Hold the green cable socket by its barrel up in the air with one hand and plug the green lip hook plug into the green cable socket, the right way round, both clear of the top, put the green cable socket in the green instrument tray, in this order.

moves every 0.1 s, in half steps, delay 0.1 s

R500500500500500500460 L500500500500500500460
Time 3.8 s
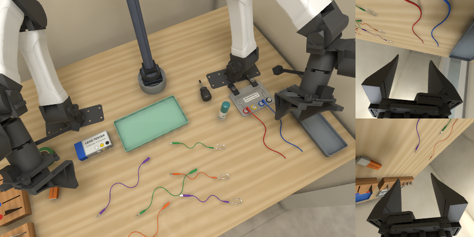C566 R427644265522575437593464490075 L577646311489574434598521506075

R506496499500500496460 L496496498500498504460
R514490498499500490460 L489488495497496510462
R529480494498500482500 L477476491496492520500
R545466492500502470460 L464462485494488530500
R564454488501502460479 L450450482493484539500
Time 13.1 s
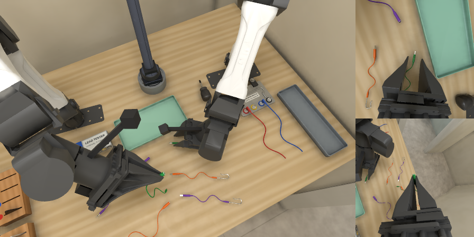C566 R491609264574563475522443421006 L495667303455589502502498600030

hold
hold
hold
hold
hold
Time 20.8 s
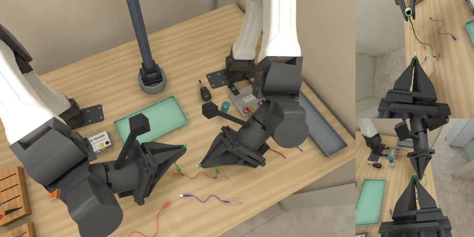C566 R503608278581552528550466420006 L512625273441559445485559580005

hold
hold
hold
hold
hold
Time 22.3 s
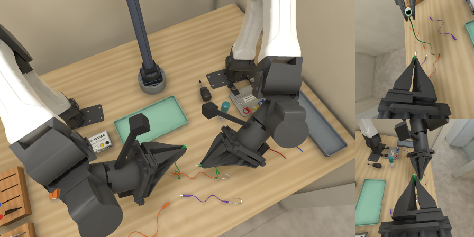C566 R503608278581552528550466420006 L512625273441559445485559580005

hold
hold
R502470502 L500490488
R501486494491500495500 L507484493500502502500
R498506482488504499500 L514472500503506506500
R496518467478506499500 L524448503509510511500
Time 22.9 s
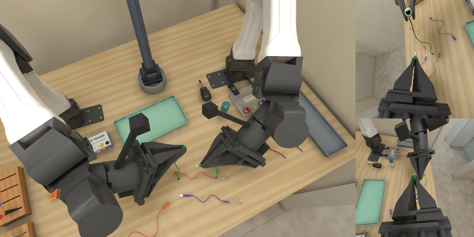C566 R503608278581552528550466420006 L512625273442559445484559580005

R496526455468508500500 L525422507512514520500
R498532449458512501500 L523400513513518524500
R502532450451514502500 L509386521514520530500
R509522457447516501500 L488382535518524533500
R516504466448518499500 L470384545522524535500
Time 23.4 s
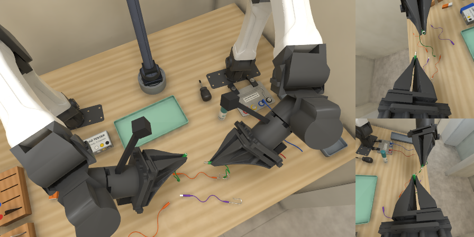C566 R503613272581557515546454424006 L516607273432554450484555582005

R523484477448518495500 L462392548524522533500
R528472485453516492500 L460404547524520531500
R527472491463514491500 L462422544
R521476491473514493500 L467440536520512521500
L472460529
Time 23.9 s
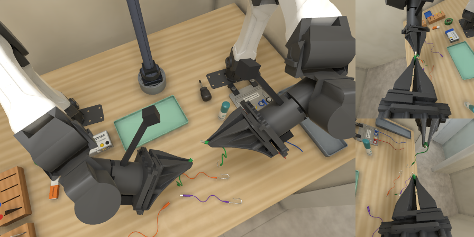C566 R506611271583556500541439432006 L512593278422548459485549586005

R507488491
hold
hold
hold
hold
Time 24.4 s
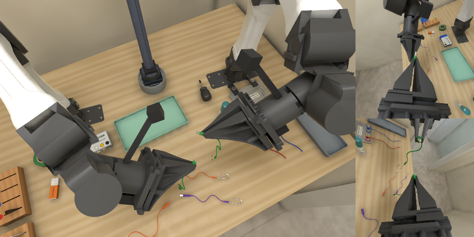C566 R507610270583555495539436433006 L510592280421548462484544588005

R500492502496502498500
hold
hold
hold
hold
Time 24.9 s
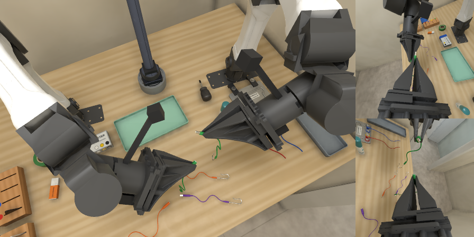C566 R507610270583555495539436433006 L510592280421548462484544588005

hold
hold
hold
hold
hold
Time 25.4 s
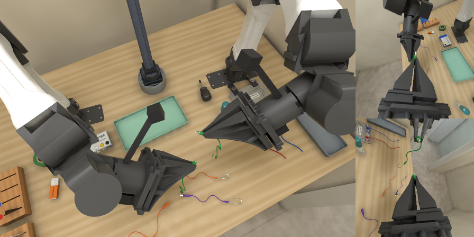C566 R507610270583555495539436433006 L510592280421548462484544588005

hold
hold
R504498500492500497500 L500496500504502502500
R508502497486498496500 L508506499506498501500
R515508492474494495500 L519514496508498501500
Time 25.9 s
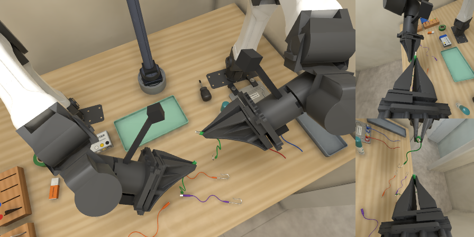C566 R507610269583555495538436434006 L510592280421548462484544589005

R520512488463492491500 L527522495512496501500
R526518483453490490500 L533532496516496500500
R533522480443490489500 L537540497520494502500
R537522478437490488500 L534544498522496503500
R539520479433492486500 L530546500524496505500
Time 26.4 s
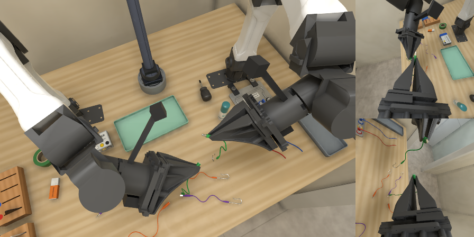C566 R510612268586550489538423448006 L515595279422550462481539590005

R539518477431492485500 L530548504526496505500
R537516474431494485500 L530550506527496507500
R537514474431496485500 L531550506527496507500
R537512476429496485500 L531546508527496507500
R535510478429498485500 L531544508527496509500
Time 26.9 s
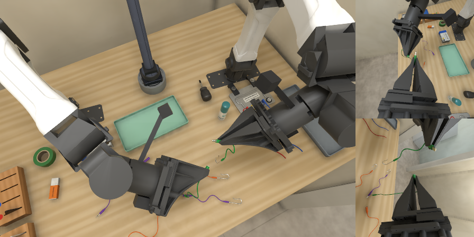C566 R516614266590537478532408480006 L520601279423553465477528593005

R534508482429498485500 L529544508527496509500
R532506484429500485500 L529542510527496509500
R530502488430502483500 L527542509527496511500
R527500491430504483500 L527538509527496511500
R525496495432506483500 L527536509527494511500
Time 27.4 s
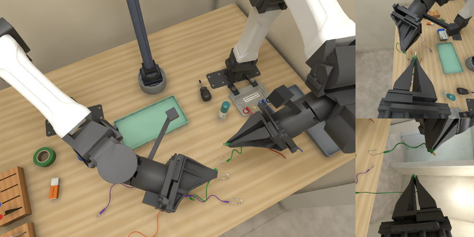C566 R520615266593521470525404511006 L525606280423555468473517595005

R522492499432508481500 L525536509527494511500
R520486501432510481500 L523534511527494513500
R515480506432512479500 L519534510527494513500
R513478512432514477500 L519534510529494514500
R508478517432516477500 L517534510530492514500
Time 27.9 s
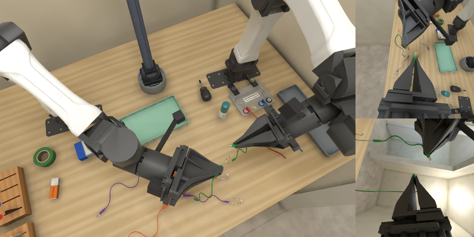C566 R522614268593504464518409537006 L528610280422556471469507595005

R503480523435518476500 L517532510532492516500
R497482524439520476500 L515530510532490516500
R493482523442522477500 L511528507534490516500
R491482523448522477500 L505524505532490516500
R491482521454522478500 L498516502528492516500
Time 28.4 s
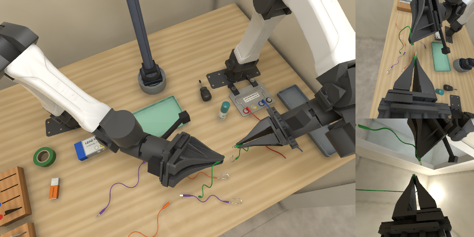C566 R523613274590482459513423562006 L531614282421556475465492593005

R496484518464520481500 L490502497521494513500
R498488514472516484500 L485490492511496509500
R499492508 L485486490
L487486490503498506500
R496500500
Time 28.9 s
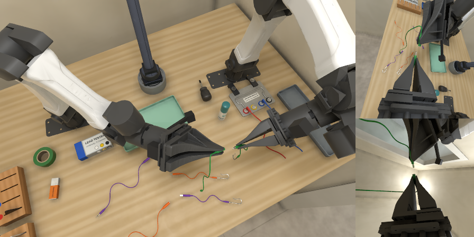C566 R523611276586471457511430570006 L530614281420555477464486592005

hold
hold
hold
hold
hold
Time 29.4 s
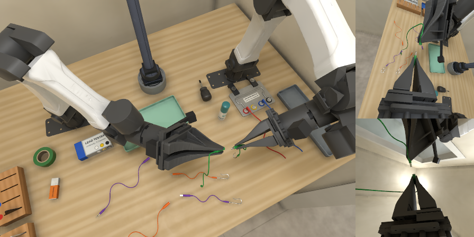C566 R523610276585469457511431571006 L529614281420555477464485592005

hold
hold
hold
hold
hold
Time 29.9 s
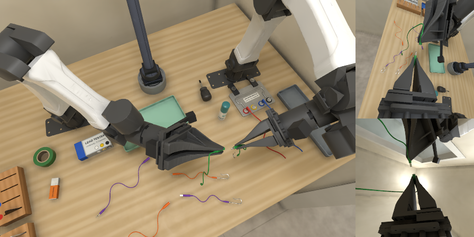C566 R523610276584469457511431571006 L529614281420555477464485592005

hold
hold
hold
hold
hold
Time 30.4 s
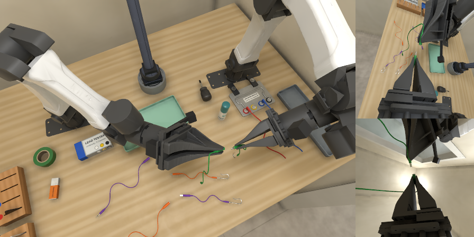C566 R523610276585469457511431571006 L529614281420555477464485592005

hold
hold
hold
hold
hold
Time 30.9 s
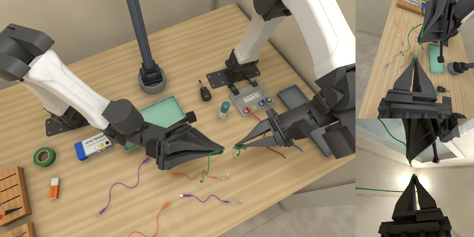C566 R523610276585469457511431571006 L529614281420555477464485592005

hold
hold
hold
hold
hold
hold
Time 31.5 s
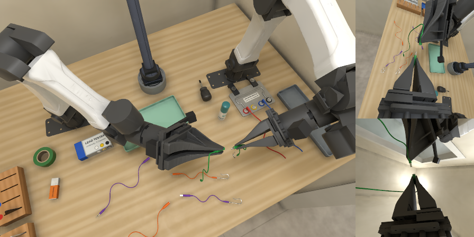C566 R523610276585469457511431571006 L529614281420555477464485592005

hold
R500510500496502503500 L487490494497502506500
R500508498493502505500 L480492496497504506500
R499508496491504507500 L474492495495506505500
R499508496489504507500 L470490494495506505500
R500504496 L475488493
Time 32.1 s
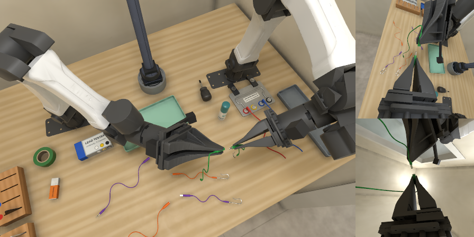C566 R523610276585469457512433573006 L527614281419554478465485593005

R502500498492502503500 L483486492495502505500
R502500498494502503500
R502500500 L491488493
L495492493498500504500
R502500500498500502500 L495496495498500502500
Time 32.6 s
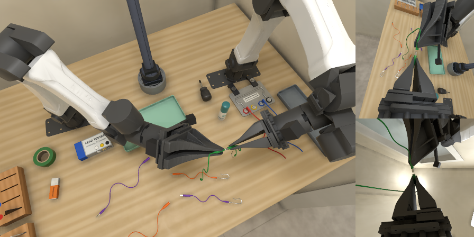C566 R523610276585469457514435574006 L526614281419554479466486593005

hold
hold
hold
hold
hold
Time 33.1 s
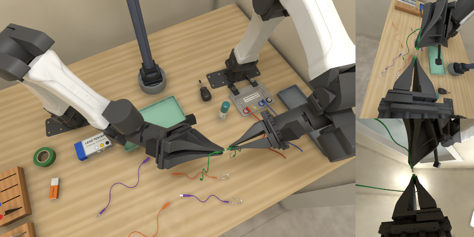C566 R523610276585469457514435575006 L526614281419554478466486593005

hold
R503504506496498503500 L492498501496506500500
R505506511491496505500 L487500504492508499500
R505504511489494505500 L487498504
R505500509 L490496503490508497500
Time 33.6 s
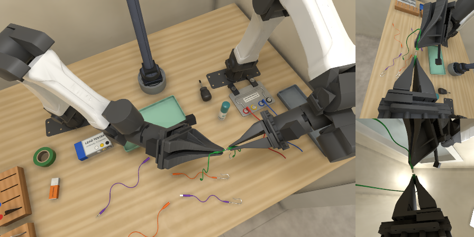C566 R523610276585469457514436575006 L526614281419554479467487593005

R505502507
R503502504494496503500 L494498501494506499500
R504502502496498501500 L496498500496504500500
L498498500
L498498500498502500500
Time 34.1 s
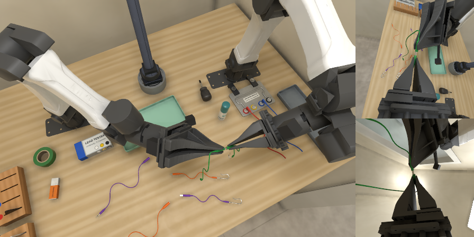C566 R523611276586469459514437577006 L525614281419554479468489594005

R502502500
hold
hold
R509524509501494508500 L494486499496502503500
R516548518506490517500 L490474499493502509500
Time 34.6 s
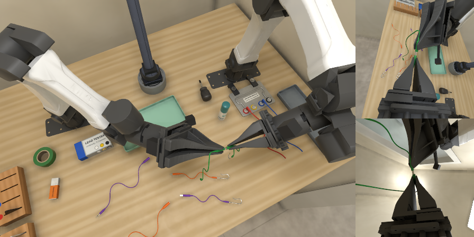C566 R523611276586469459514437577006 L525614281419554479468489594005

R523572529509486525500 L482462498490504515500
R527596540512480534500 L476450497487506521500
R532628550515476542500 L468434498483506526500
R536658563518472551500 L462416499478508533500
R539686577523466559500 L456398500473510541500
R537716591526460568500 L451382504470512549500
R533742605528458580500 L445368507465512550500
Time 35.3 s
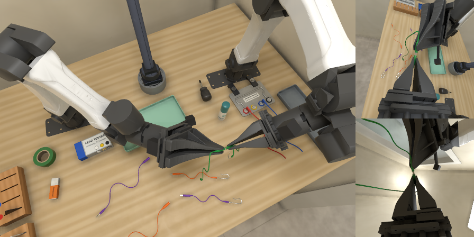C566 R524612277586469460514438577006 L525613281418553479468488594005

R528760614529456588500 L442360509463514554500
R527758618529454586500 L442358509461514556500
R531754621532454581500 L446358513458516559500
R529748623534450579500 L450358514456518559500
R529744625536446579500 L448358516455520557500
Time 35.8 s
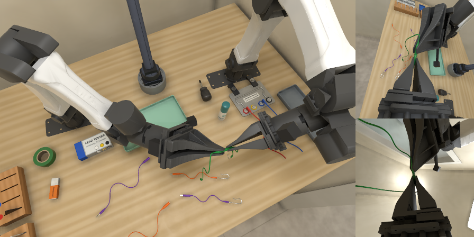C566 R524614277586471459515437577006 L524613280418552478467487593005

R526744628536446581500 L447358518457520555500
R524748628536446585500 L445358517459520553500
hold
R527742624532450583500 L448360516
R526712610529456572500 L454376514464516546500
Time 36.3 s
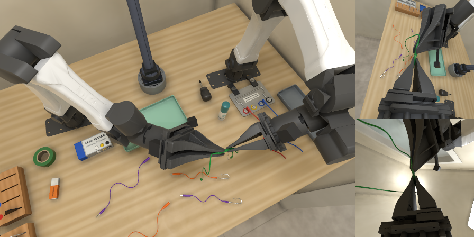C566 R524614277586470459515437576006 L524613280418552478467487594005

R527678592524462562500 L460394511469514538500
R527644576520470551500 L467412508474512531500
R525612558513476538500 L473432505479508526500
R521580543511484528500 L479446503484506518500
R517546528506490517500 L488462502488504513500
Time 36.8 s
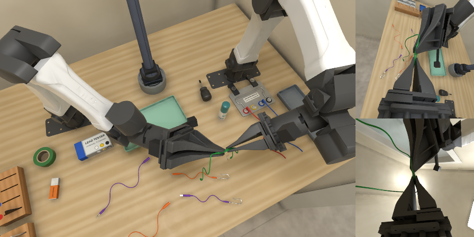C566 R524613277586469459514437576006 L524614280418553478467487593005

R508518515503496508500 L494478503493502505500
R499488506498502498500 L502492502498502500500
R492464497495506489500 L507504505502500496500
R487450490494508483500 L513510508505498493500
R493466495495504489500 L507502507502500496500
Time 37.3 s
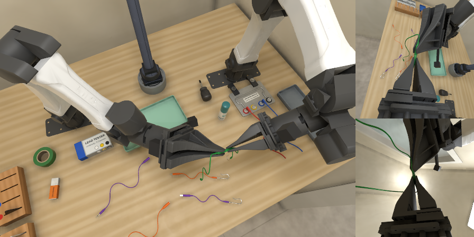C566 R524612276585468457515437576006 L525614280418553478466487593005

R500486502497500496500 L499492506498502500500
R503492504498498498500 L497490506
L497490506498502502500
hold
hold
L497490506498502502521
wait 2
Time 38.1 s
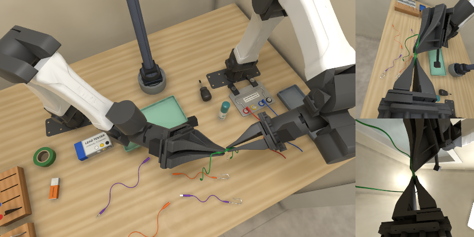C566 R524612276585468457515437576006 L525614280418553478466487593022

hold
L504490502
L512492501498500500500
L524492501500498500500
L540492501
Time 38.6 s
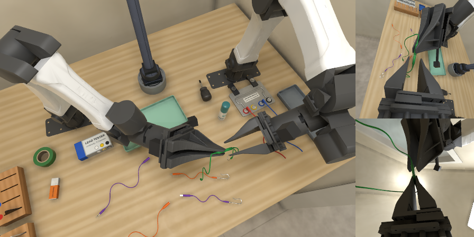C566 R524612276585468457515437576006 L525614281418554478467487593026

L560490502498494498500
L580490504500492498500
L600494505496488498500
L621494501491486493500
L629494498483484490500
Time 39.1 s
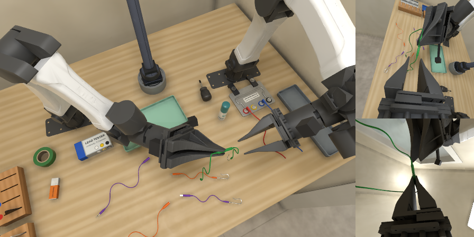C566 R524612276585468457515437576006 L536613281420554473461487591026

L629496498479484487500
L613498502480486485500
L588502503484490486500
L562504504489494489500
hold
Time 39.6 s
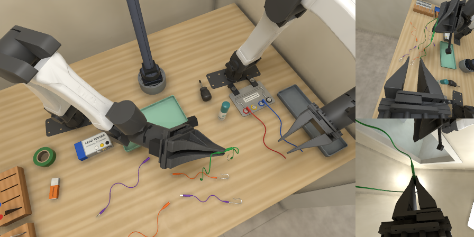C566 R524612276585468457515437576006 L556611281427554459450499587026

hold
hold
hold
R497490506506498503500
R493486509511496505500
R482480516523492511500
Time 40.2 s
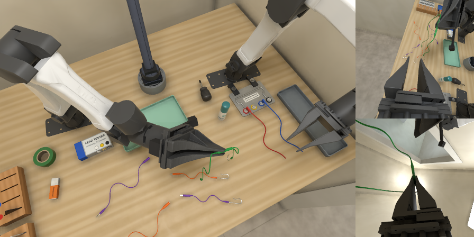C566 R524612276585468457515437576006 L558611281428555458450501587026

R468468526532490514500
R455464537544488516500
R444472547552486521500
R433492554559486526500
R426512561564488532500
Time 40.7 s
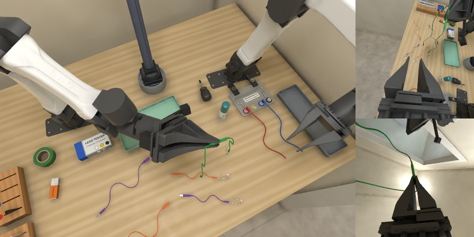C566 R518603280587476457514428568006 L558611281428555458450501587026

R419530564568488537500
R413542568570490537500
R409548569572492539500
R404548573572494537500
R400544574572496537500
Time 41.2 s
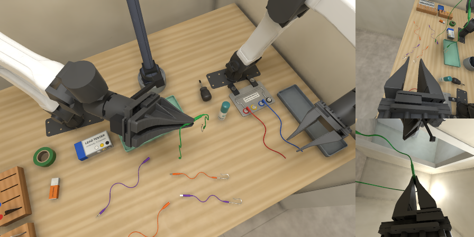C566 R504601289591499458520414546006 L558611281428555458450501587026

R398538576572500535500
R396530576570502533500
R394526575570504533500
R394528575568506533500
R396528574568506535500
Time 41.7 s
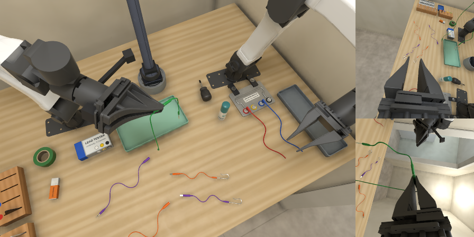C566 R488603299589525462533407517006 L558611281428555458450501587026

R400530574568508535500
R402530572568508537500
R408532573568510537500
R418538576566510537500
R432546576566508539500
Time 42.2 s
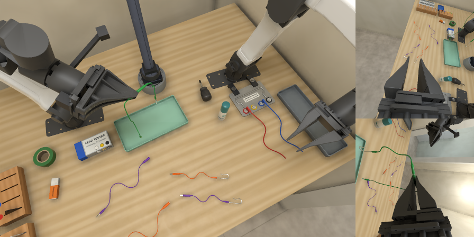C566 R474605307582548469547413488006 L558611281428555458450501587026

R450556574563506540500
R477574568561502542500
R504590561557498541500
R529618556555496545500
R542640552553496547500
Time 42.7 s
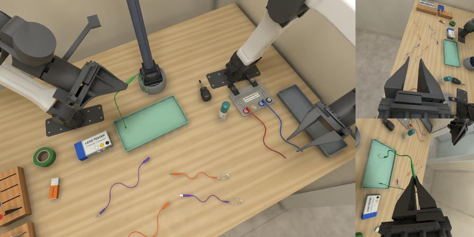C566 R469614317569571485563431465006 L558611281428555458450501587026

R542658548548498548500
R541660541545504546500
R540652533541510541500
R535642525535514539500
R528634516534518535500
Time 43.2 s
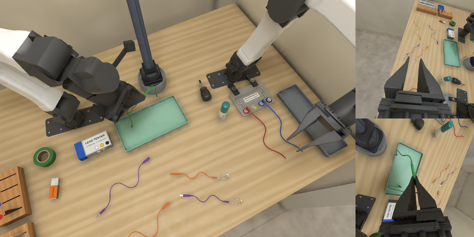C566 R474641324544590505580464452006 L558611281428555458450501587026

R523628511530520532500
R517616508528520530500
R513604508525520525500
R511590505524520521500
R509578505520520517500
